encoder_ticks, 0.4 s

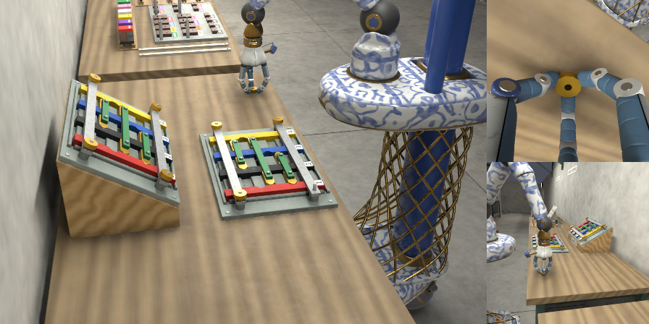R joints 40 36 9 121 -12 24 -112, 389 -204 15, 0 1 -100, 0 100 1, 23, tips 0 -20 146, 18 10 146, -16 10 146. Torso joints 584. Base. Camera 741 1559 784, -15 -85 -51, -98 18 0
2502,2454,2151,3424,1917,2327,776,23,0,-20,146,18,10,146,-16,10,146,584,0,0,2048

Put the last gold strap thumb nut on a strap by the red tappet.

2505,2421,2162,3435,1922,2348,774,8,0,-8,141,5,2,139,-2,1,139,584,0,0,2048
